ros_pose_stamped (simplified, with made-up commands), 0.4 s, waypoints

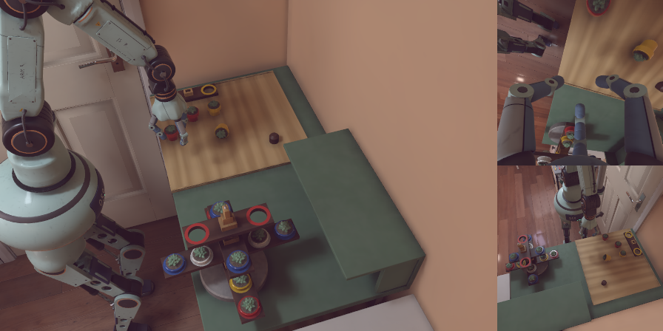R 328 77 159, 2 0 -100, 100 -1 2, 56, tips 0 -36 146, 31 18 146, -31 18 147. Base. Camera 473 -899 1130, 4 65 -76, 99 -11 -4
pose: {position: {x: 0.3275, y: 0.0771, z: 0.1592}, orientation: {x: 0.709, y: 0.705, z: 0.008, w: 0.009}}
gripper: {position: 0.0558}
thumb: {thumb_x: 0.0000, thumb_y: -0.0363, thumb_z: 0.1464}
index: {index_x: 0.0308, index_y: 0.0176, index_z: 0.1464}
middle: {middle_x: -0.0311, middle_y: 0.0179, middle_z: 0.1468}
base: {forward: 0.0000, left: 0.0000, turn_left: 0.000}

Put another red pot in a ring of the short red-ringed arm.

pose: {position: {x: 0.2929, y: 0.2122, z: 0.0863}, orientation: {x: 0.730, y: 0.684, z: 0.004, w: -0.001}}
gripper: {position: 0.0559}
index: {index_x: 0.0309, index_y: 0.0177, index_z: 0.1464}
middle: {middle_x: -0.0309, middle_y: 0.0184, middle_z: 0.1468}
